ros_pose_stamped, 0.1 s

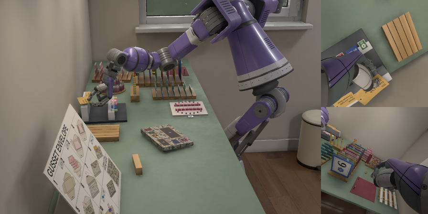R 394 -279 282, 2 14 -99, 81 58 10, 0, tips 33 78 94, 29 110 121, 5 40 64, -10 38 59. L 428 615 93, 56 70 -45, 40 25 88, 7, tips 16 -38 123, 23 -59 124, 6 -59 124, -10 -40 65. Base. Camera -805 1774 730, 55 -75 -37, -81 -59 -1
right_pose: {position: {x: 0.3943, y: -0.2788, z: 0.2824}, orientation: {x: -0.453, y: -0.889, z: -0.069, w: 0.022}}
right_gripper: {position: 0.0000}
right_thumb: {thumb_x: 0.0330, thumb_y: 0.0784, thumb_z: 0.0942}
right_index: {index_x: 0.0286, index_y: 0.1099, index_z: 0.1212}
right_middle: {middle_x: 0.0052, middle_y: 0.0397, middle_z: 0.0643}
right_ring: {ring_x: -0.0097, ring_y: 0.0380, ring_z: 0.0590}
left_pose: {position: {x: 0.4282, y: 0.6151, z: 0.0926}, orientation: {x: 0.344, y: 0.778, z: 0.508, w: 0.135}}
left_gripper: {position: 0.0066}
left_thumb: {thumb_x: 0.0156, thumb_y: -0.0379, thumb_z: 0.1226}
left_index: {index_x: 0.0231, index_y: -0.0594, index_z: 0.1240}
left_middle: {middle_x: 0.0064, middle_y: -0.0595, middle_z: 0.1239}
left_ring: {ring_x: -0.0099, ring_y: -0.0403, ring_z: 0.0647}
base: {forward: 0.0000, left: 0.0000, turn_left: 0.000}

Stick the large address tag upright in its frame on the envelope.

right_pose: {position: {x: 0.3944, y: -0.2789, z: 0.2824}, orientation: {x: -0.453, y: -0.889, z: -0.069, w: 0.022}}
right_thumb: {thumb_x: 0.0330, thumb_y: 0.0784, thumb_z: 0.0950}
right_index: {index_x: 0.0286, index_y: 0.1106, index_z: 0.1210}
right_middle: {middle_x: 0.0052, middle_y: 0.0397, middle_z: 0.0642}
right_ring: {ring_x: -0.0097, ring_y: 0.0380, ring_z: 0.0591}
left_pose: {position: {x: 0.4268, y: 0.6119, z: 0.0891}, orientation: {x: 0.300, y: 0.786, z: 0.519, w: 0.149}}
left_gripper: {position: 0.0000}
left_thumb: {thumb_x: 0.0161, thumb_y: -0.0428, thumb_z: 0.1209}
left_index: {index_x: 0.0231, index_y: -0.0573, index_z: 0.1235}
left_middle: {middle_x: 0.0058, middle_y: -0.0568, middle_z: 0.1228}
left_ring: {ring_x: -0.0099, ring_y: -0.0403, ring_z: 0.0640}
base: {forward: 0.0001, left: 0.0001, turn_left: 0.000}
